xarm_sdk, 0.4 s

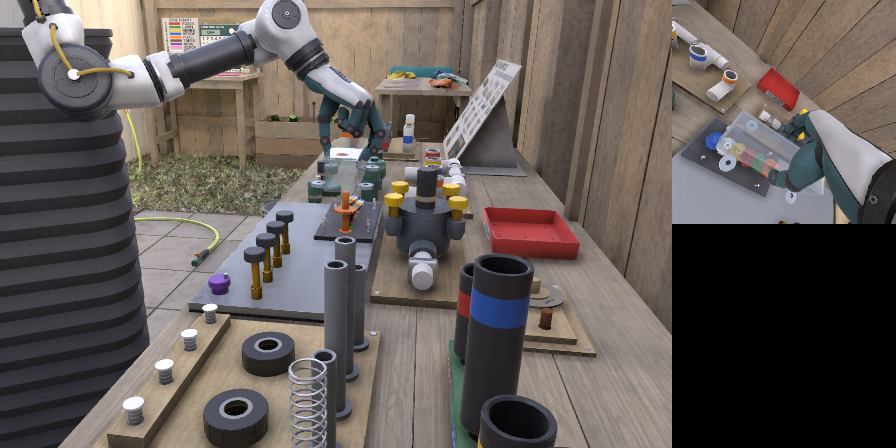R 482 -389 151, 0 0 -100, 86 -52 0, 47, tips 14 14 125, 23 75 126, 6 76 126, -10 43 56, -22 42 51. Base. Camera 127 -1180 326, 36 87 -33, 92 -38 0
arm.set_servo_cartesian([481.6, -388.7, 151.3, -179.9, 0.1, 58.8])
arm.set_gripper_position(415)
arm.move_thumb(14.3, 13.7, 124.5)
arm.move_index(23.3, 75.5, 125.5)
arm.move_middle(6.1, 75.6, 125.6)
arm.move_ring(-10.0, 43.1, 55.7)
arm.move_little(-21.8, 41.6, 50.6)
base.move(0.0, 0.0, 0.0)

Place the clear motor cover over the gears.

arm.set_servo_cartesian([500.7, -358.7, 120.9, -180.1, 0.0, 58.8])
arm.set_gripper_position(283)
arm.move_thumb(15.2, 32.6, 121.6)
arm.move_index(22.5, 66.2, 124.2)
arm.move_middle(5.9, 66.1, 123.2)
arm.move_ring(-10.1, 43.4, 55.5)
arm.move_little(-21.4, 41.6, 50.6)
